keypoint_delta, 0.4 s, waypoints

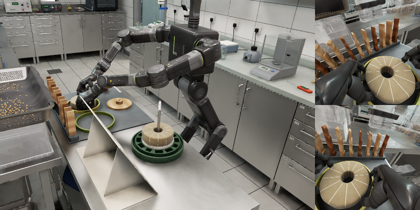R -414 698 1477, 2 91 -42, -100 0 -5, 38, tips 10 13 124, 13 88 125, 6 43 73, -10 40 65, -21 39 59. L -384 698 1347, -16 91 38, 92 0 39, 37, tips 11 -13 124, 13 -86 125, 6 -44 72, -10 -40 64, -21 -39 58. Base. Camera 741, 2 45 89, 100 -5 0

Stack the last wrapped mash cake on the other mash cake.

R518432489485500501516499501t505509500i503485500m500500495r500500496l501501497 L519432502486500495512500507t504491499i503514499m500500497r500500496l501499497 B500500500
